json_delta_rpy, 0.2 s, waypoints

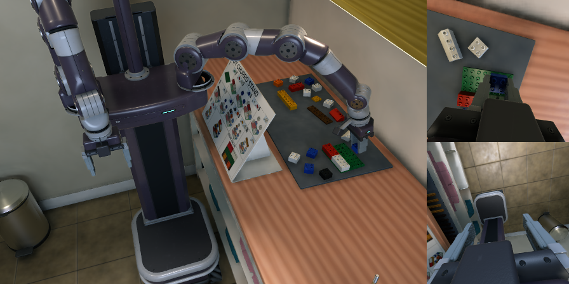R 323 -135 224, 0 0 -100, 0 -100 0, 94. L 349 688 75, 0 22 -98, 100 4 1, 30. Base. Camera 1152 -14 975, -73 17 -66, 27 96 -6

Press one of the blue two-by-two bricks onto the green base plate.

{"right": {"position": {"x": -0.2, "y": 0.2, "z": 0.1}}, "left": {"position": {"x": 27.1, "y": -6.5, "z": -6.5}, "rotation": {"roll": -0.3, "pitch": -0.3, "yaw": 0.3}, "grip": 0.00}, "base": {"forward": 0.1, "left": -0.2, "turn_left": 0.0}}
